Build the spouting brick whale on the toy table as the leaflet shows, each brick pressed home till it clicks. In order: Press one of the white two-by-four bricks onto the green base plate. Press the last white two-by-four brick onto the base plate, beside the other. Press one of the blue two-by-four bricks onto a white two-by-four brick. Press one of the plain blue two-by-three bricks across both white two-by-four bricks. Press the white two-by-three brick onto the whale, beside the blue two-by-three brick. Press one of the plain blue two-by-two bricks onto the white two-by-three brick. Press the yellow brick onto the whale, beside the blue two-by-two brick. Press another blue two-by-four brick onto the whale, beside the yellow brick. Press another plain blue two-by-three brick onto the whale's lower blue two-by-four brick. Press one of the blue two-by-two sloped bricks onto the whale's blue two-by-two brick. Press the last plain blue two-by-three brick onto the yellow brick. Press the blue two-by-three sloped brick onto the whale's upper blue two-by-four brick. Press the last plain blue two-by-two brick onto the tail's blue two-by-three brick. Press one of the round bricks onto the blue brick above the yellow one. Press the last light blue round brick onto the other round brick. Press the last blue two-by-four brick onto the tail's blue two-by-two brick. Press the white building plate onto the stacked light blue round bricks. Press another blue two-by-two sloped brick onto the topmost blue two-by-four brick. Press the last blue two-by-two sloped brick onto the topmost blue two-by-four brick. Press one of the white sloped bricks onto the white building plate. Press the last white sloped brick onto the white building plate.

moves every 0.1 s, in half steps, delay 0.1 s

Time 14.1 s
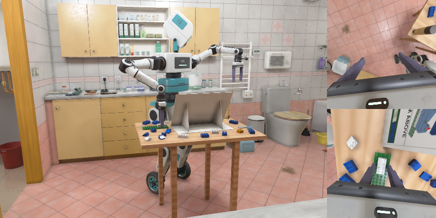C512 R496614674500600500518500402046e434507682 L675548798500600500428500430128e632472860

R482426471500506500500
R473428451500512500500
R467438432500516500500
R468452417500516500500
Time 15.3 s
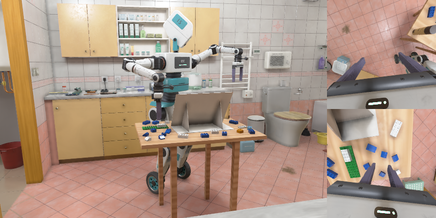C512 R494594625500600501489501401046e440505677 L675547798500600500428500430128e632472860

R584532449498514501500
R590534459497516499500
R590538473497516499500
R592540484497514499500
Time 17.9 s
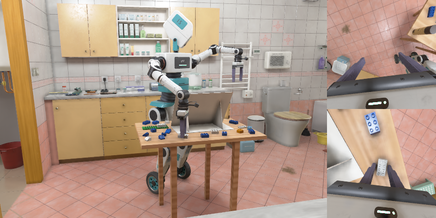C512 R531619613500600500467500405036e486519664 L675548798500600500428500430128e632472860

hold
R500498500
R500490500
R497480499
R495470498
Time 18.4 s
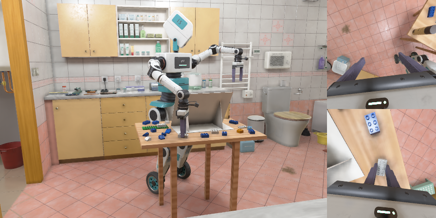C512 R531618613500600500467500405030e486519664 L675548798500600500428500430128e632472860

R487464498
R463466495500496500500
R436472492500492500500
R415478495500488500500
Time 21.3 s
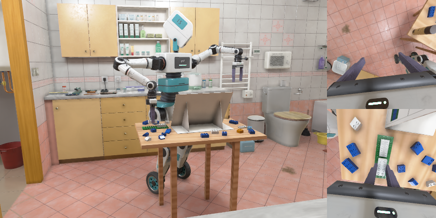C512 R480610671500600500518500402030e420504696 L675548798500600500428500430128e632472860

R503528498
R503524501
R501520502
R502516499
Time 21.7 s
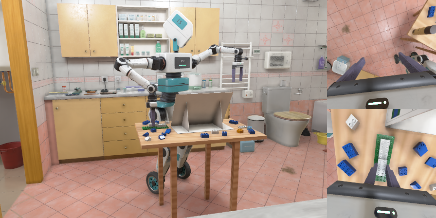C512 R481616671500600500518500402030e423504693 L675548798500600500428500430128e632472860

R501516502
R499516503
R499522503
R499528503
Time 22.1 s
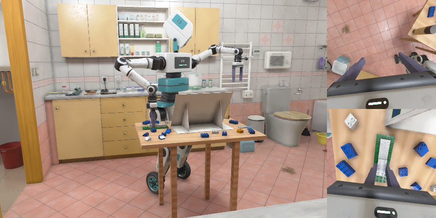C512 R481617671500600500519500402030e424504691 L675548799500600500428500430128e632472859

hold
hold
R500530504
hold
L500498496
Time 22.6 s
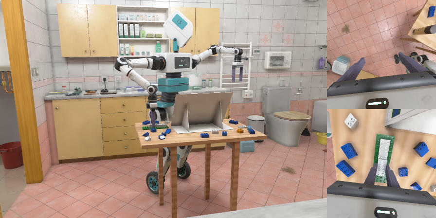C512 R481617671500600500519500402030e424505691 L675548799500600500428500430128e632472860

R500526504
R499512503
R498498501
R498494501
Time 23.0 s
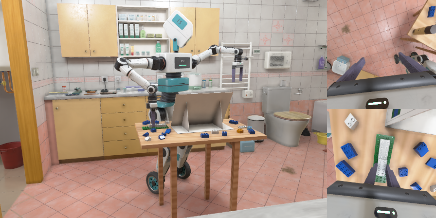C512 R481617671500600500519500402030e424505691 L675548799500600500428500430128e632472860

R501496502
R501502502
R500510500
R500514500
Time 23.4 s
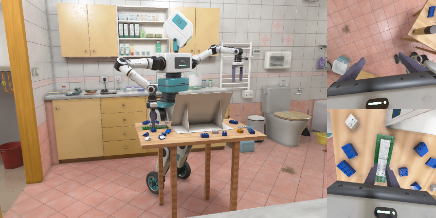C512 R481616671500600500518500402030e424504692 L675548799500600500428500430128e632472860

R501514502
R499520503
R499526503502500499500
hold
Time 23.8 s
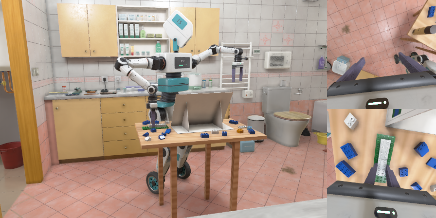C512 R481617671500600499518499402030e424504691 L675548799500600500428500430128e632472860

R499522503
hold
hold
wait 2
L501498502
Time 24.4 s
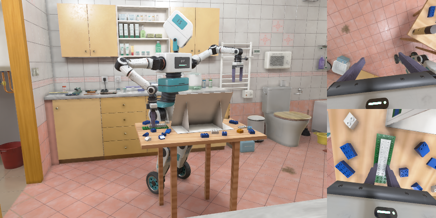C512 R481618671500600499518499402030e424505691 L675548799500600500428500430128e632472860

L503496505500498500500
L503496510500496500500
L504496511500494500500e492498511
L504494516499494498500e492500514
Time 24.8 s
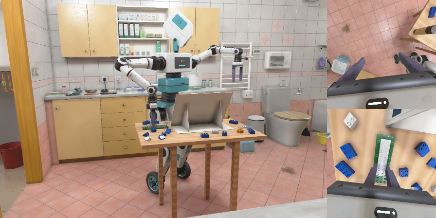C512 R481618671500600499518499402030e424505691 L676547801500600499430499429128e632473861

L506494519499492498500e489502517
L505494522498492501500e491504517
L505494525498492501500e488506520
L504496528498490501500e488508523
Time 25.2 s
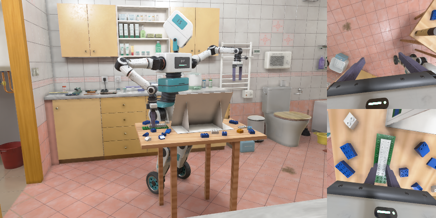C512 R481618671500600500518499402030e424505691 L677546806500600498434498425128e630473864

L502498529497490502500e487512526
L502498529497490502500e487514526
L499500528497490502500e487516526
L498502526497490502500e487518526
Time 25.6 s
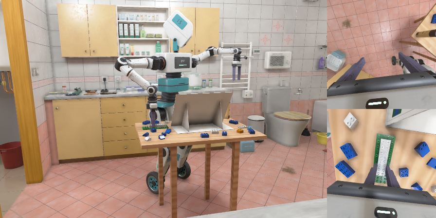C512 R481618671500600500518500402030e425505691 L678546813499600494440495420128e627476870

L496506525496490505500
L495510524494492506500
L494512517494492506500e491528521
L491512512494492506500e494530517
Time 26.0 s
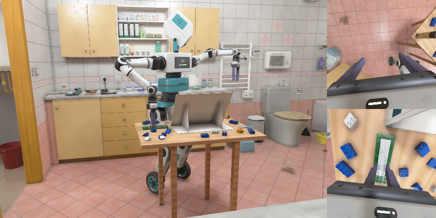C512 R481618671500600500518500402030e425504691 L677547819496599489446489416128e624481876

L490514508495494507500e495536516
L489516501493496508500e498536513
L488518495493498508500e500536509
L487518489493498508500e500540509
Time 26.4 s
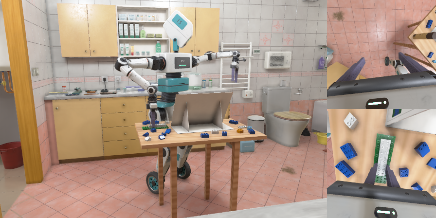C512 R481618671500600500518500402030e425505691 L675551821491598483451481415128e623488879

L489516483494500506500e505538504
L488516479494502506500e510532497
L487514473495504507500e512530493
L489510467495506507500e517530489
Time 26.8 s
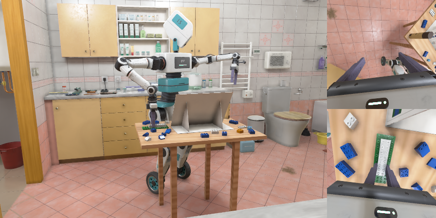C512 R481618671500600500518500402030e425505691 L673555817486597478451474417128e624496880

L490506465496508505500e518526488
L490502465497508504500
L491498464499510503500
L495496462501510502500
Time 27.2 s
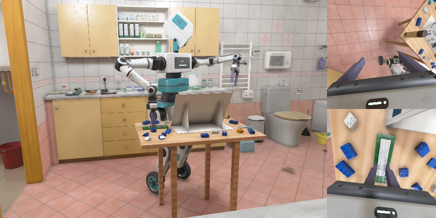C512 R481618671500600500518500402030e424505691 L670556810481595476448470420128e628502877

L495492462500510500500e520512478
Re507506492 L496488463502510499500e520506478
L498484467503510498500
L501482470504510495500
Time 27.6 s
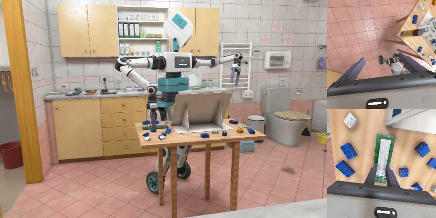C512 R481618671500600500518500402030e424505691 L669554803479595479441470425128e632505872

L502480474504510495500
L503476476506510494500
L504474479506508494500
L505474484507508492500
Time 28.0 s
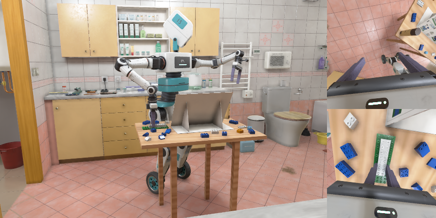C512 R481618671500600500518500402030e424505691 L670549798482597484435476428128e637507865

L505472488507506492500
L506470490507504492500
L507472492509504491500
L509472495509504491500
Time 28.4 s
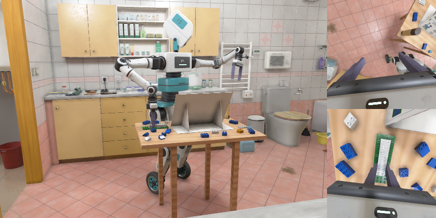C512 R481618671500600500518500402030e424505691 L671543796488599489430484430128e640507859

L510472497508502493500
L509474500508502493500e477368524
Re509502488 L507474501507502492500e472366532
L510470513507498492500e471380530
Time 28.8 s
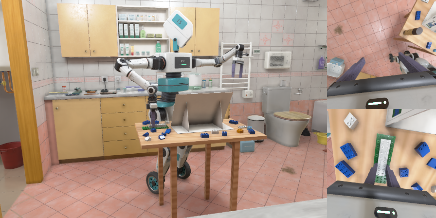C512 R481618671500600500518500402030e424506692 L672538794493600495427491432128e642503856

L514466524507494492500e469402531
L513468527505492493500e474426523
L510472522505494493500e483452514
L506482510504496495500e491476505
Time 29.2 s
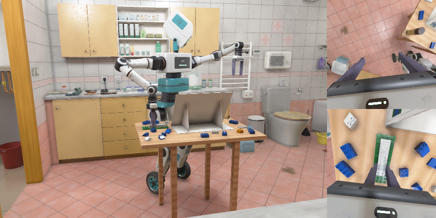C512 R481618671500600500518500402030e424505691 L674532797498600498428497431128e639488858

L504492503
L503494498501500497500
L501496497
L499498498502500499500
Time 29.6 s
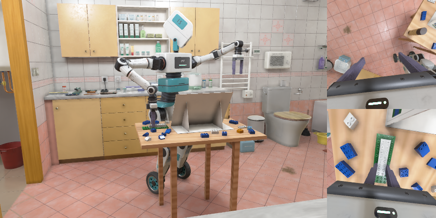C512 R481618671500600500518500402030e424505691 L675531798500600499428499430128e638485859

hold
L500500496
hold
hold
